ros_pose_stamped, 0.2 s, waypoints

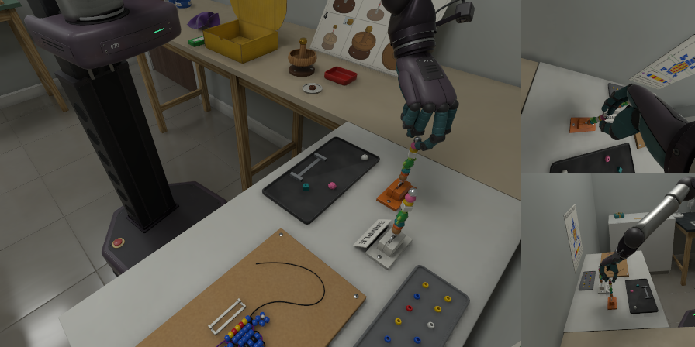R 773 153 149, 0 0 -100, 81 -59 0, 18, tips 15 31 124, 24 63 126, 6 64 125, -10 41 63, -22 39 58. Camera 842 -355 477, -48 55 -68, 78 63 -4
pose: {position: {x: 0.7732, y: 0.1525, z: 0.1492}, orientation: {x: 0.892, y: 0.453, z: -0.001, w: 0.001}}
gripper: {position: 0.0179}
thumb: {thumb_x: 0.0150, thumb_y: 0.0307, thumb_z: 0.1243}
index: {index_x: 0.0237, index_y: 0.0634, index_z: 0.1257}
middle: {middle_x: 0.0063, middle_y: 0.0639, middle_z: 0.1253}
ring: {ring_x: -0.0099, ring_y: 0.0412, ring_z: 0.0627}
little: {little_x: -0.0218, little_y: 0.0394, little_z: 0.0582}

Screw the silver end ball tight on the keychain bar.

pose: {position: {x: 0.7735, y: 0.1517, z: 0.1496}, orientation: {x: 0.848, y: 0.530, z: -0.002, w: 0.001}}
gripper: {position: 0.0180}
thumb: {thumb_x: 0.0154, thumb_y: 0.0308, thumb_z: 0.1242}
index: {index_x: 0.0235, index_y: 0.0636, index_z: 0.1257}
middle: {middle_x: 0.0063, middle_y: 0.0638, middle_z: 0.1249}
ring: {ring_x: -0.0099, ring_y: 0.0410, ring_z: 0.0640}
little: {little_x: -0.0208, little_y: 0.0393, little_z: 0.0592}
